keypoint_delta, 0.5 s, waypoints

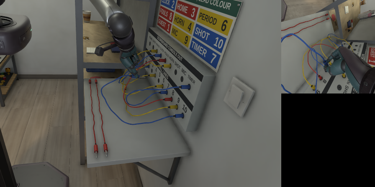R 25 358 752, 58 81 -5, -33 29 90, 2, tips 15 35 124, 16 59 126, 7 46 62, -10 43 55, -22 42 51. Base. Camera 607, 7 51 86, 99 -13 0

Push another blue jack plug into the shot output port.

R586484522522480494528479486t503525489i505474489m500499500r500500500l500500500 B500500500
